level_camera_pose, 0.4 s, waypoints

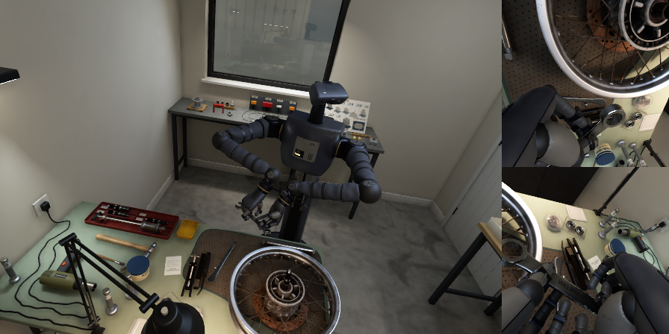R 98 885 943, 0 100 1, -78 0 -62, 20, tips 16 22 107, 17 71 108, 6 43 74, -10 40 66, -21 39 60. L 140 877 893, -83 20 -51, -19 -98 -7, 0, tips 17 -40 123, 21 -53 126, 6 -53 125, -13 -53 122, -27 -47 108. Base. Camera 1157, 6 54 84, 99 -11 0
R524721486500600501422500438020t500500500i500500500m500500500r500500500l500500500 L535719473417520449481402493000t500500500i500500500m500500500r500500500l500500500 B500500500

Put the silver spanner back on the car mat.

R525721486500600501422500438012t501504500i501493500m500500499 Lt505457472i497530484m499513493r501506497
